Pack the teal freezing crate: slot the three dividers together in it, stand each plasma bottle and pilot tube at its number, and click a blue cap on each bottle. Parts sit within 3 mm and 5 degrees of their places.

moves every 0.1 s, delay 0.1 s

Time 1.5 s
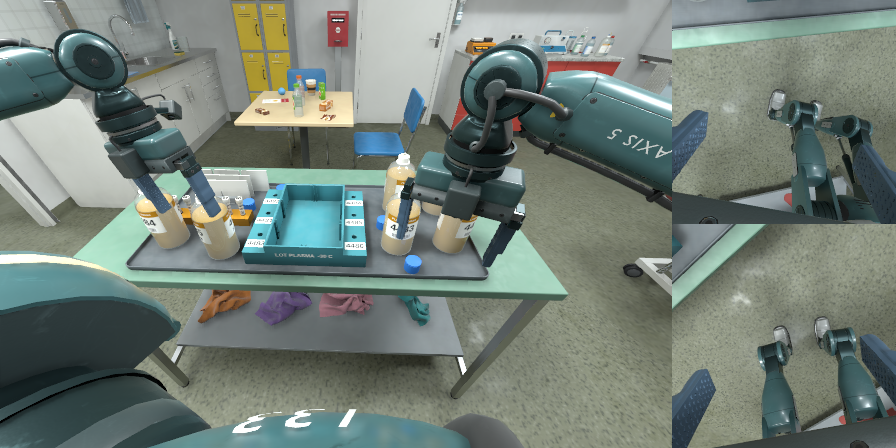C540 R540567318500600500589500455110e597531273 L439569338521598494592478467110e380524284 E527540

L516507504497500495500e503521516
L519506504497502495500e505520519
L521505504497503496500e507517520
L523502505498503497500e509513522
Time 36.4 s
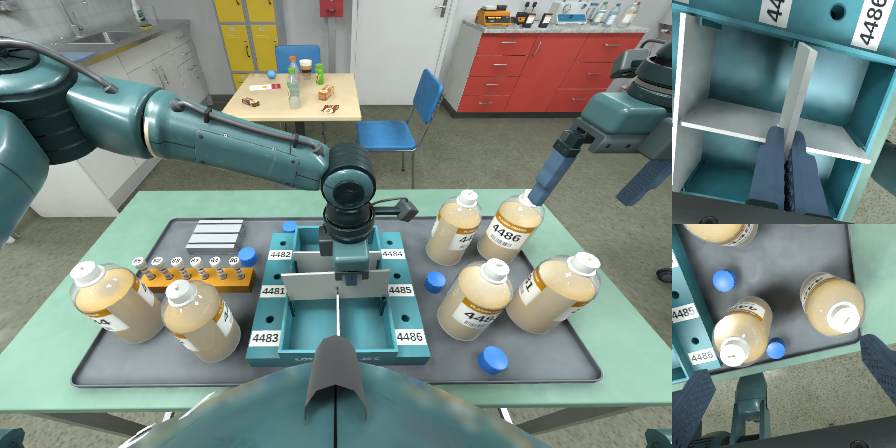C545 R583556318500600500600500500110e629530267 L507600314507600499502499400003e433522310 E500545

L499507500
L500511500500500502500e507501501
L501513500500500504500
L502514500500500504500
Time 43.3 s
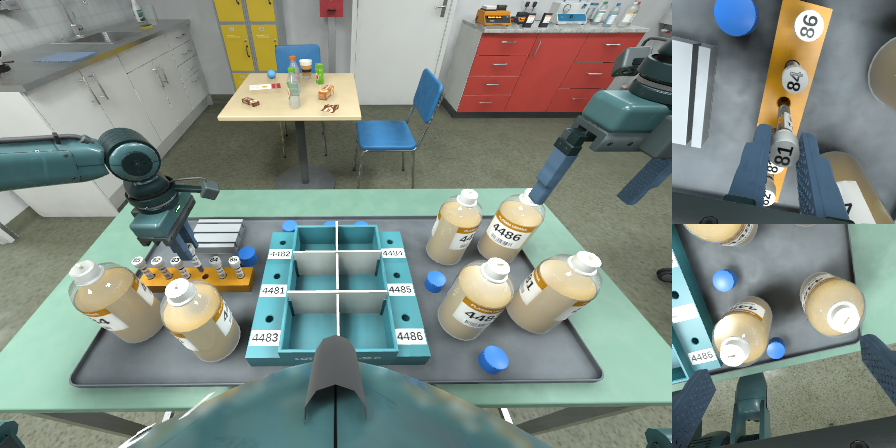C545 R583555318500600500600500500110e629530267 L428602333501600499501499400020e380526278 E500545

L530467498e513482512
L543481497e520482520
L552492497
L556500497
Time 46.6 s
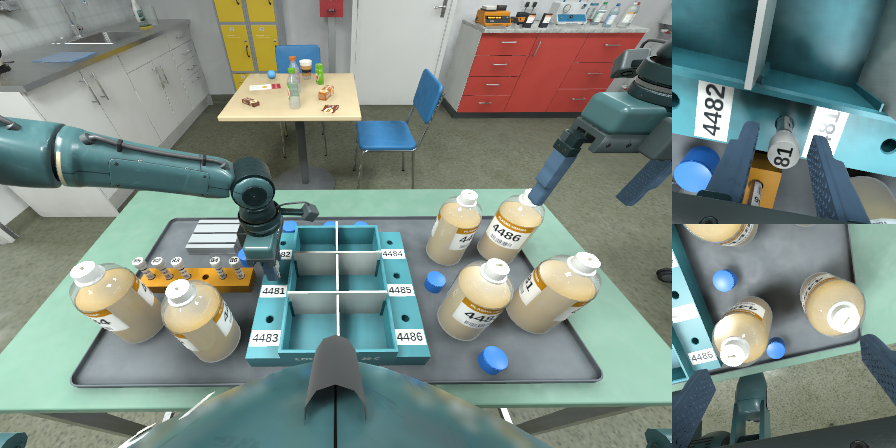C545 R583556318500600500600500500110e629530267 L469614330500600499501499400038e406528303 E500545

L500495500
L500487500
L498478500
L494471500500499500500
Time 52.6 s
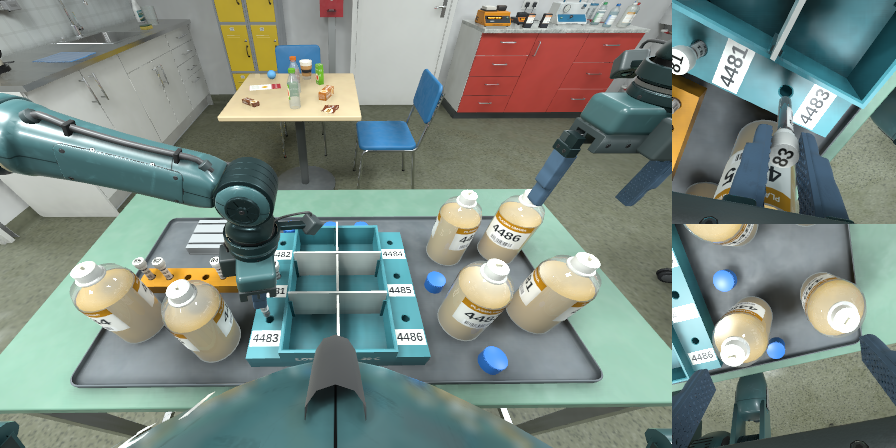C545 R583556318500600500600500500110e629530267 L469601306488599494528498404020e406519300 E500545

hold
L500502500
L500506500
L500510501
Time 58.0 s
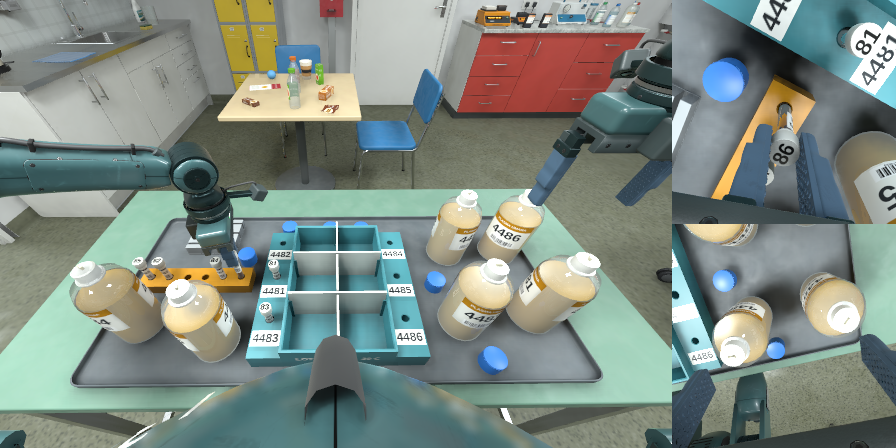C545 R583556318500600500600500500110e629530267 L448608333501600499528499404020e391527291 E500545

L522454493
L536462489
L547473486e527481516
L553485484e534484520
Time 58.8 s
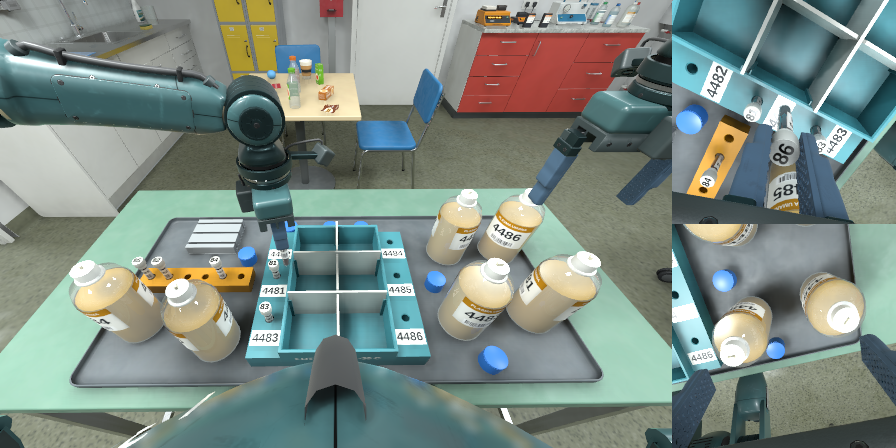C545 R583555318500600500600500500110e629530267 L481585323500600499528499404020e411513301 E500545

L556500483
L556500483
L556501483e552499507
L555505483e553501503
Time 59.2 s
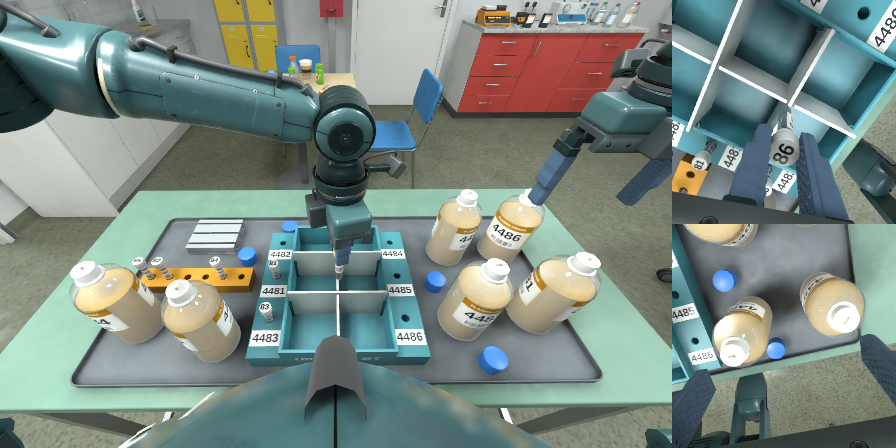C545 R583556318500600500600500500110e629530267 L505585316500600499528499404020e433512308 E500545

L553511484e552506501
L547521486e547514500
L538529489500501499500e539518499
L522529493
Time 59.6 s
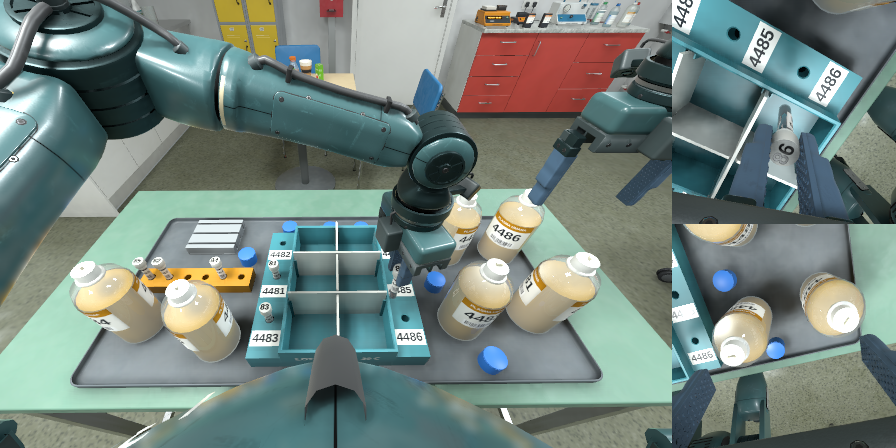C545 R583556318500600500600500500110e629530267 L528590309500600498528498404020e456515308 E500545

L509522498
L502512500
hold
hold
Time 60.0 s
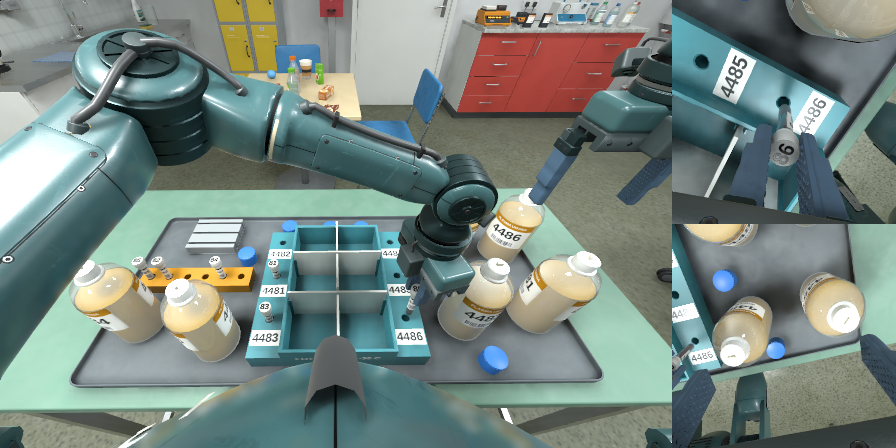C545 R583555318500600500600500500110e629530267 L535600307501600498527498404020e463521308 E500545

hold
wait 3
L499500501
hold
hold
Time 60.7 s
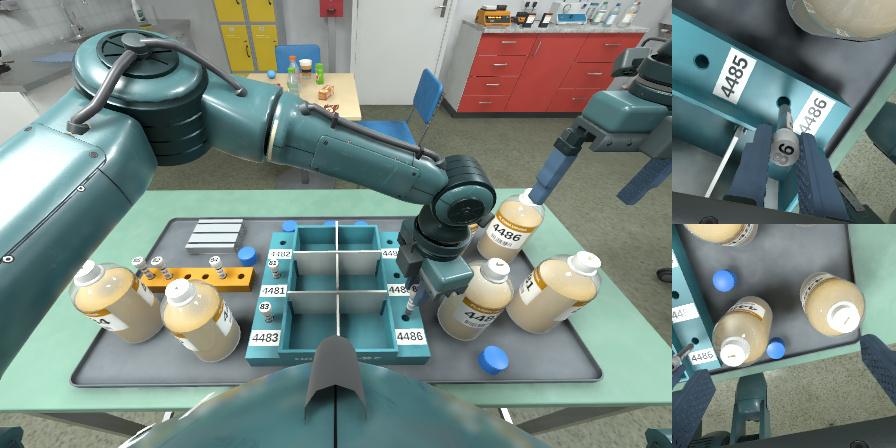C545 R583555318500600500600500500110e629530267 L534600307501600498527498404020e462521309 E500545

hold
L500504499
L500509500
L500513500
L500515500
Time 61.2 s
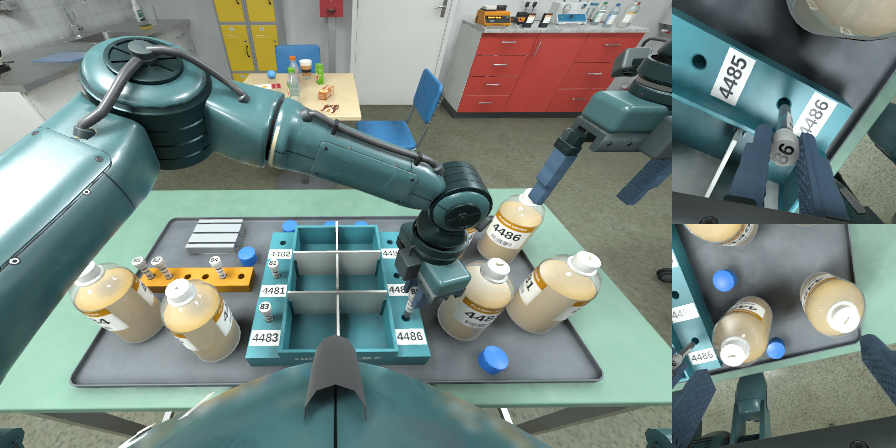C545 R583555318500600500600500500110e629530267 L534602307501600498527498404020e463522309 E500545

L500521500
L500524500e505512501
L500520500e505508500
L500513500
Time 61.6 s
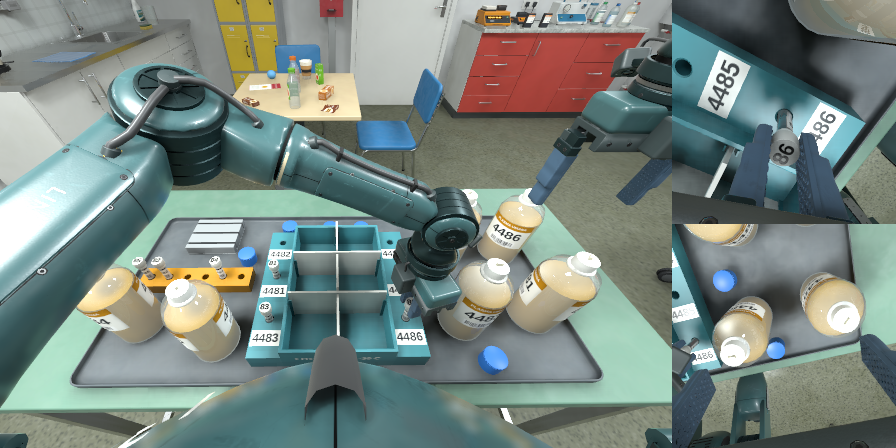C545 R583555318500600500600500500110e629530267 L534611307501600498527498404020e464527309 E500545

L500506500
hold
hold
L500501500500500500518
hold
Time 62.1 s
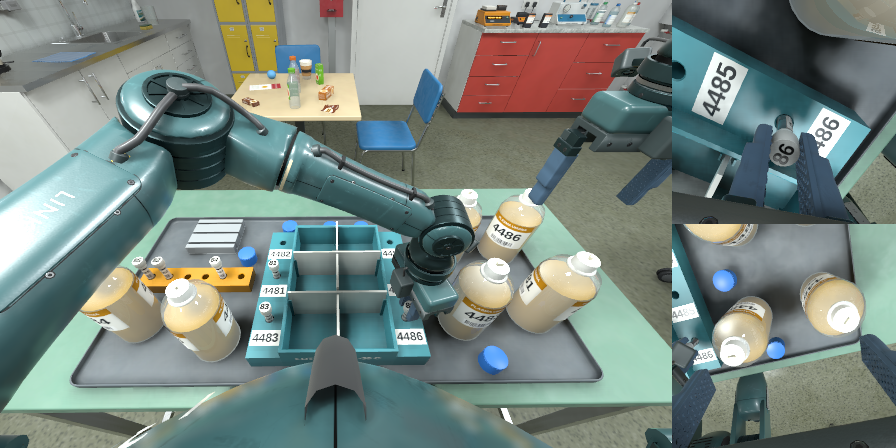C545 R583555318500600500600500500110e629530267 L534613307501600498527498404019e465528309 E500545

hold
hold
L500498500
L500489500
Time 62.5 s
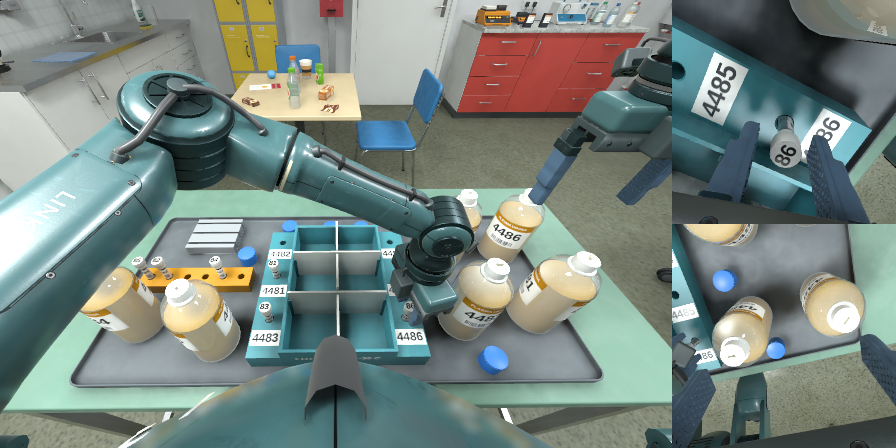C545 R583555318500600500600500500110e629530267 L534614307501600498527498404038e465528309 E500545

L499479500
L493472502
L484470504500500501500
L466476507499500502500e470481502
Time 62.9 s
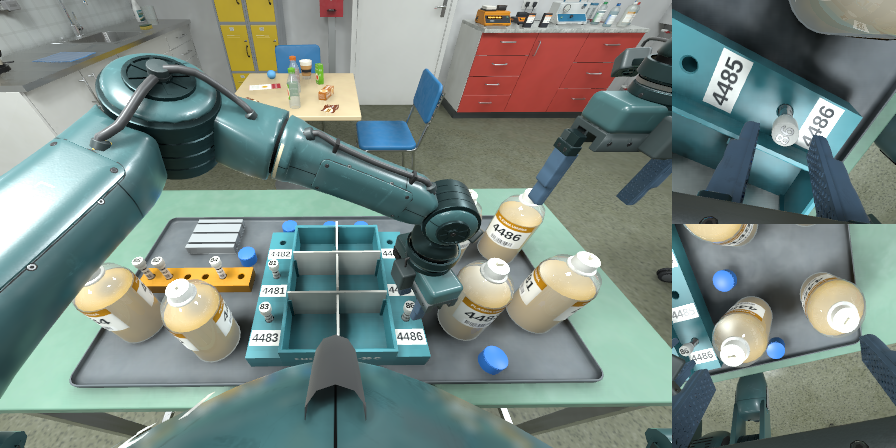C545 R583555318500600500600500500110e629530267 L533606307501600498527498404038e462524309 E500545

L450484510499500504500e458482502
L440491512498500505500e453488501
L437495513498500506500e452491498
L437498513498500507500e454493495
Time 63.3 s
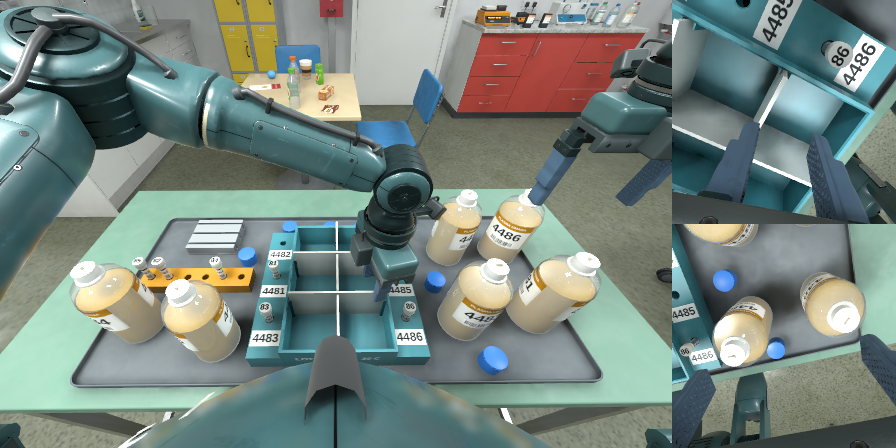C545 R583556318500600500600500500110e629530267 L513598311496600497527498404038e445517310 E500545

L437498512498500507500e457496493
L437499512498500507500e456496490
L437499513498500507500e459497488
L438498513498500507500e460496485
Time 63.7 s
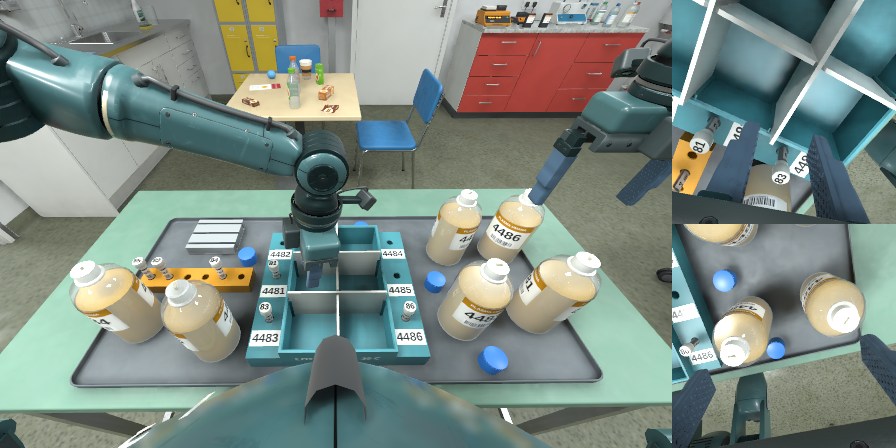C545 R583555318500600500600500500110e629530267 L486597317487599494527498404038e425514307 E500545

L438498513499500507500
L437498512499500507500
L437498512498500507500
L438498513498500507500e471500481
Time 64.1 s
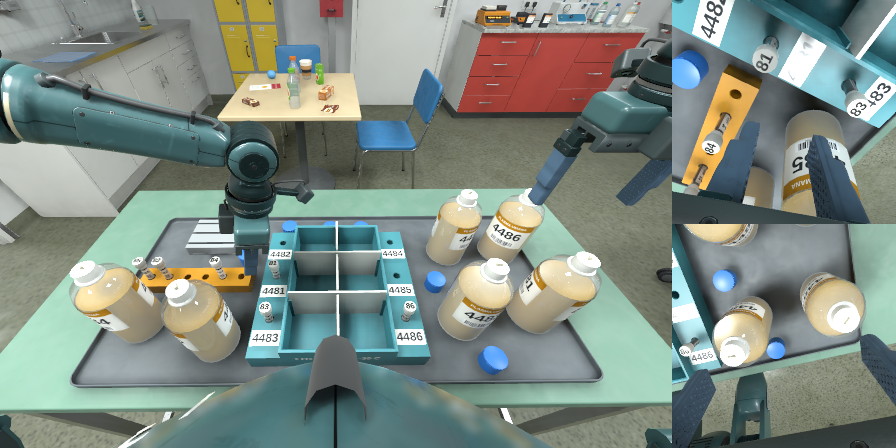C545 R583555318500600500600500500110e629530267 L458597322477597492527499404038e407514299 E500545

L438498513498500507500e472505481
L438499513499500507500e471512481
L438501513499499507500
L440505513499500506500e476517482
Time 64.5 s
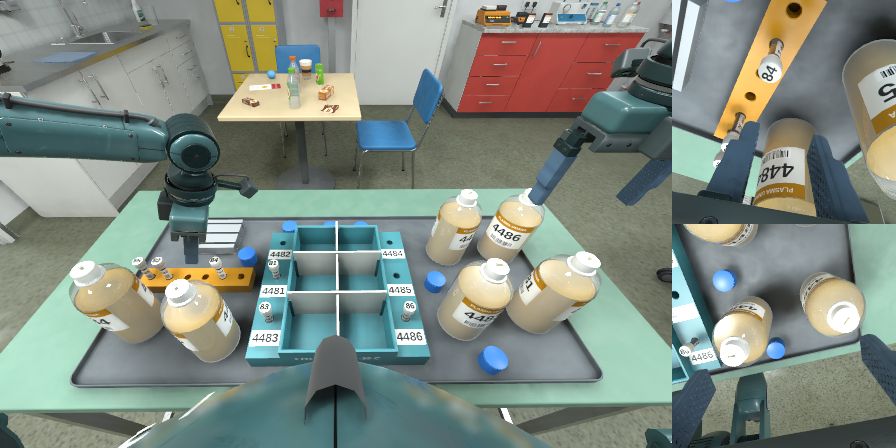C545 R583556318500600500600500500110e629530267 L431596327468594490527498404038e393517290 E500545

L446510511499500505500e480517484
L462514508e488512490
L479516505
L492511502
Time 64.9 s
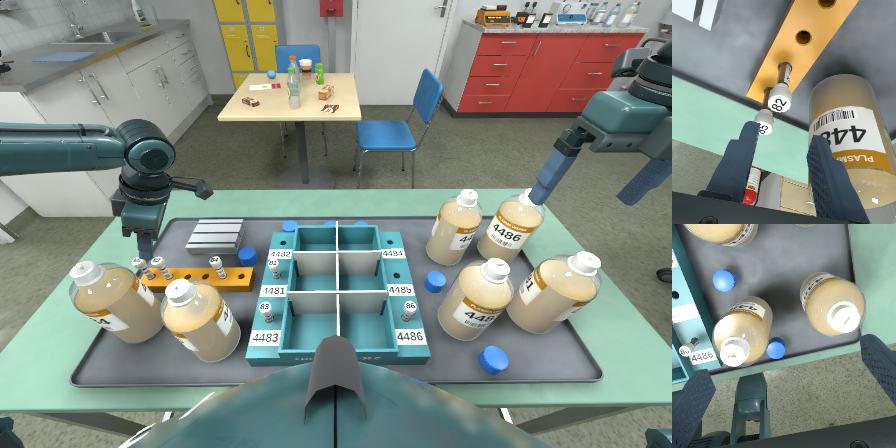C545 R583555318500600500600500500110e629530267 L409600332462592488527499404038e385523284 E500545

hold
hold
hold
hold
hold
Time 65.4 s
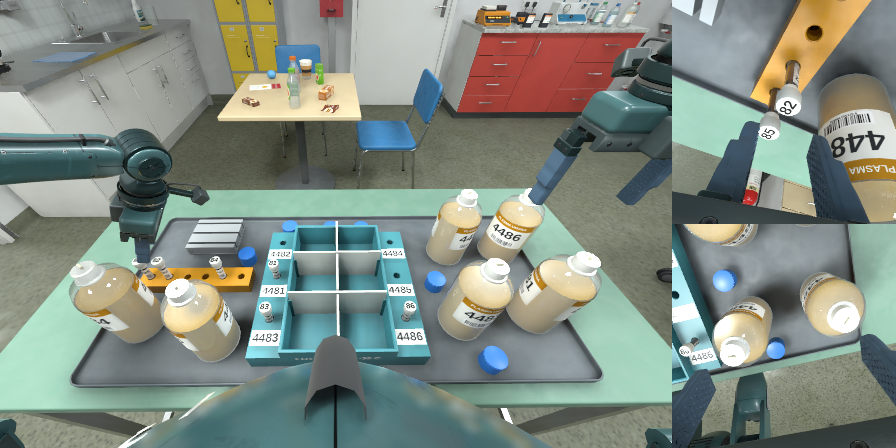C545 R583555318500600500600500500110e629530267 L406603332462592488527499404038e385524284 E500545

L501500501
hold
L501500500
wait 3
L500506500e499507501
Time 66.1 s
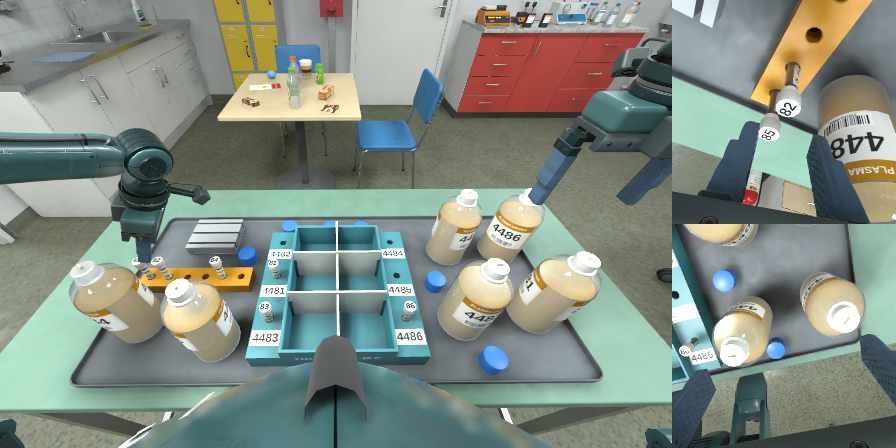C545 R583555318500600500600500500110e629530267 L407603332462592488527499404038e385524284 E500545

L499513500e498513501
L499520500e499514502
L500524500
L500521500
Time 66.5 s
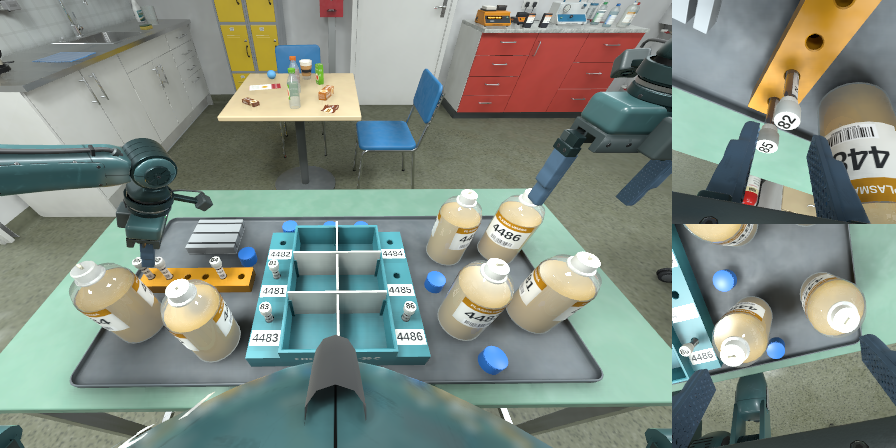C545 R583555318500600500600500500110e629530267 L407608332462592488527499404038e384528284 E500545

L500515499
L500508500
hold
hold
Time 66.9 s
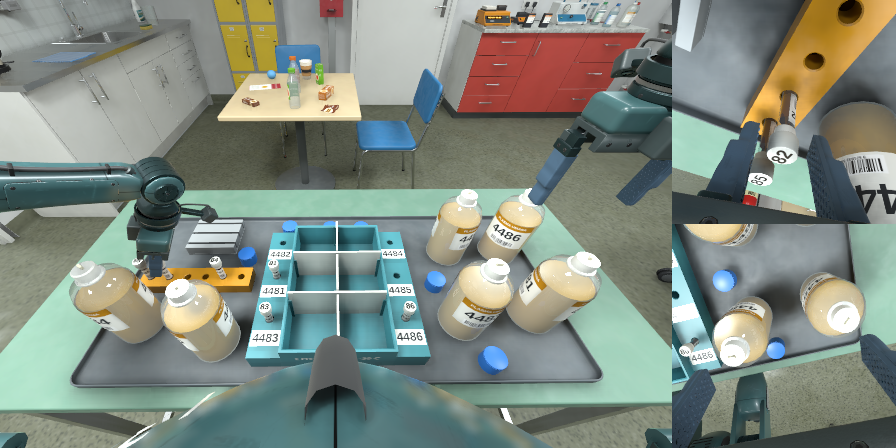C545 R583555318500600500600500500110e629530267 L407615332462592488527499404038e385531286 E500545

hold
L500500500500500500479
hold
hold
hold
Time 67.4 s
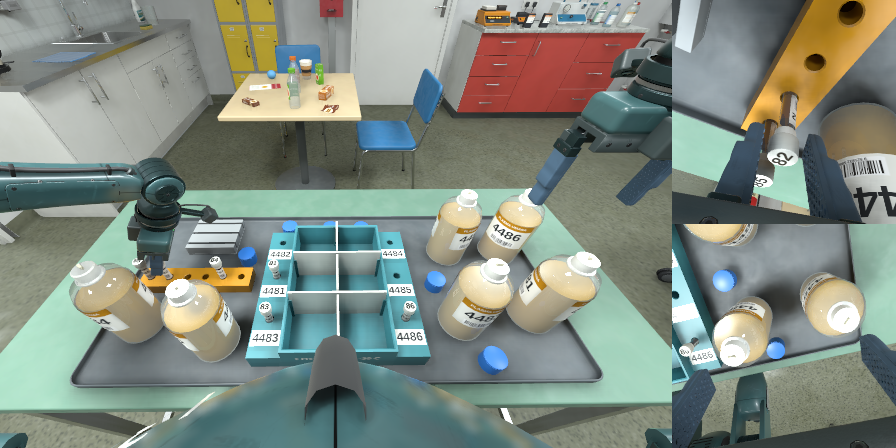C545 R583555318500600500600500500110e629530267 L407615332462592488527499404026e385532286 E500545

hold
hold
L500495500500500500495
L500486500
L501478500
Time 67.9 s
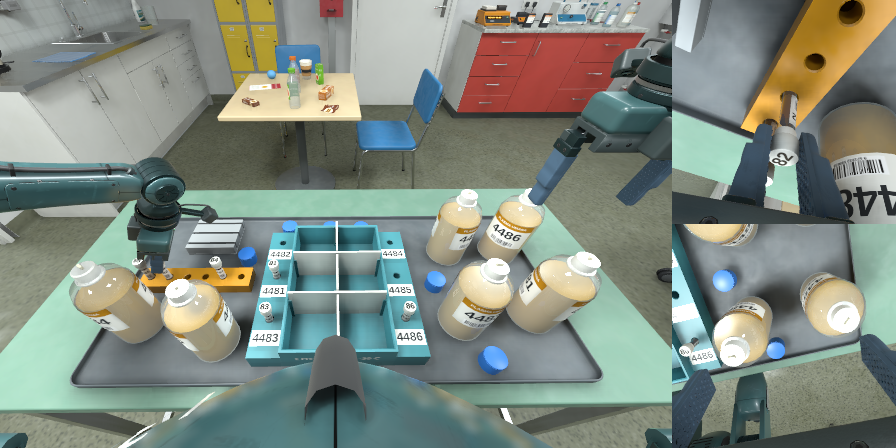C545 R583555318500600500600500500110e629530267 L407614332462592488527499404020e385531286 E500545

L504473501
L515472506
L532475512e519486518
L545481516e530488528
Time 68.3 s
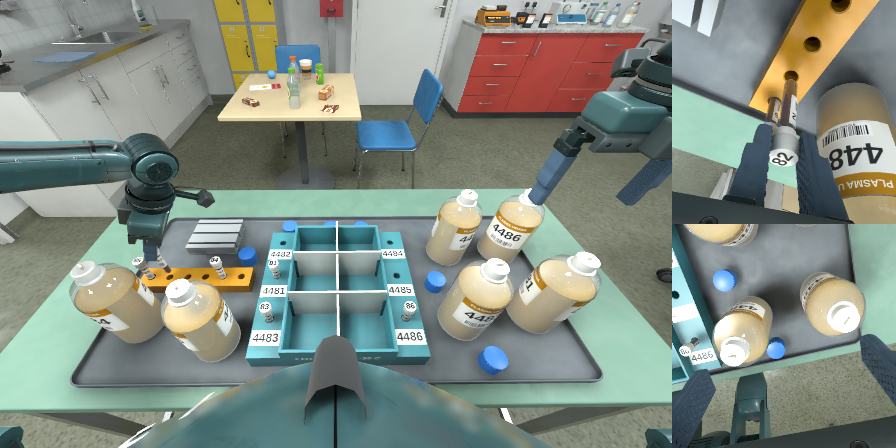C545 R583555318500600500600500500110e629530267 L409603333462592489527499404019e385527285 E500545

L552486519e537494532
L555491519e541496531
L555494519
L555495519
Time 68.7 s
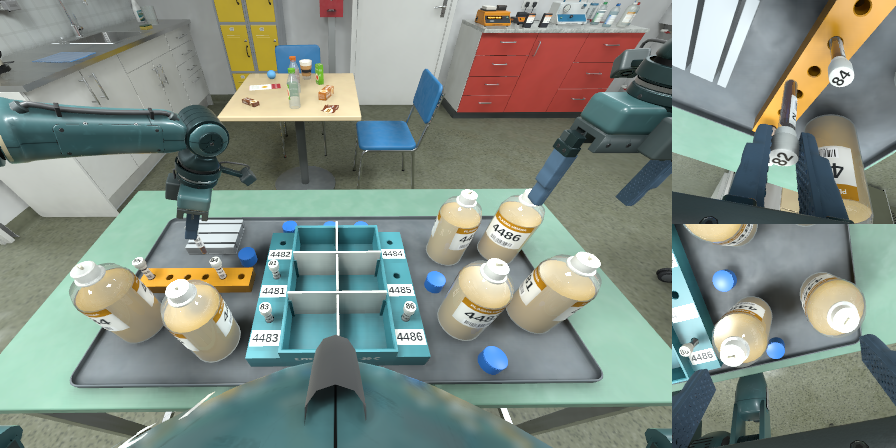C545 R583556318500600500600500500110e629530267 L431597341462592488527499404019e401524298 E500545

L556496520
L554499520e550506520
L552505518e553507517
L541510514
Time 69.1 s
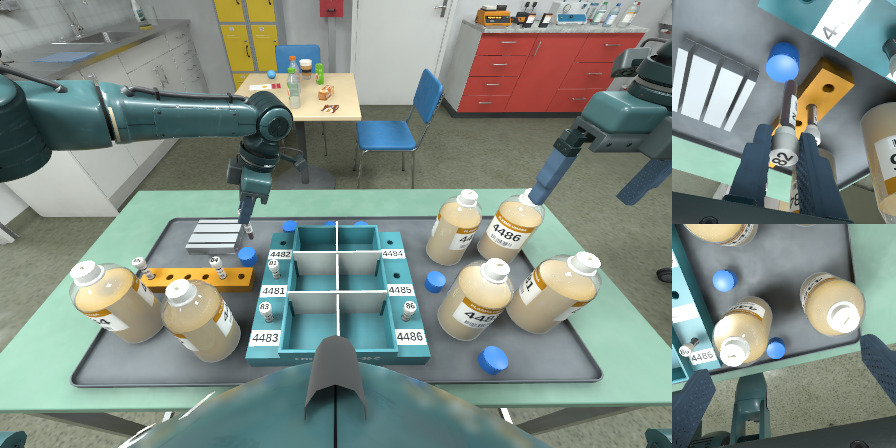C545 R583555318500600500600500500110e629530267 L455595350462591488528499404019e422525309 E500545

L525514509
L510513505
hold
L500501500
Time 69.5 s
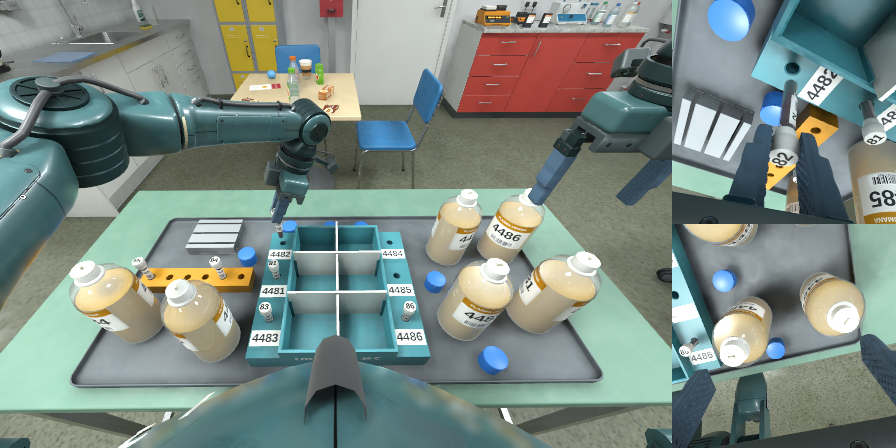C545 R583555318500600500600500500110e629530267 L467600354462592488527499404019e435530312 E500545

hold
hold
L500504500
L500509500
L500513500
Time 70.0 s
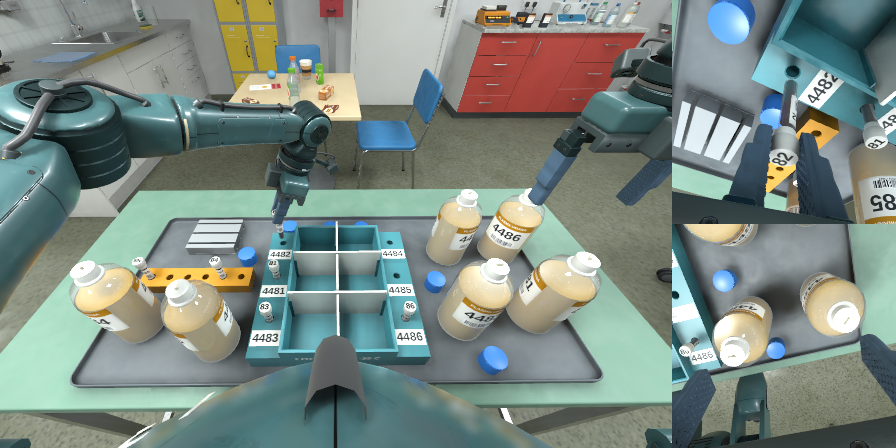C545 R583555318500600500600500500110e629530267 L467601354462592488527499404019e435530312 E500545

L500515500
L500521500
L500524500
L500520500
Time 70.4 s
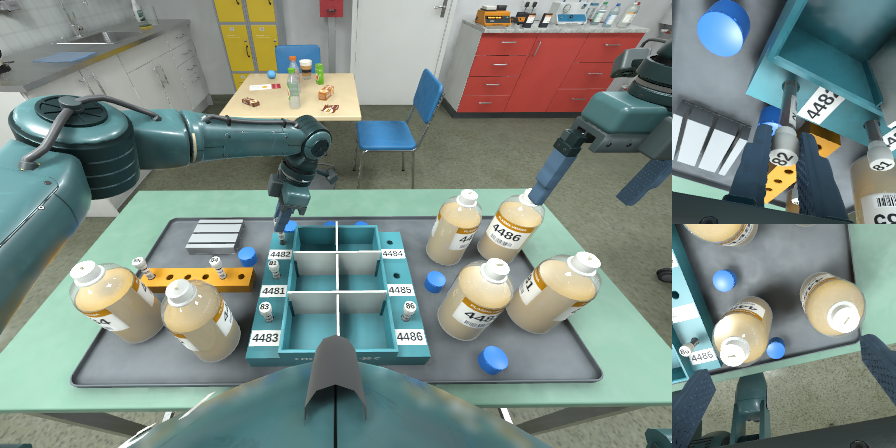C545 R583555318500600500600500500110e629530267 L467608354462592488527499404019e436535312 E500545

L500513500
L500506499
hold
hold
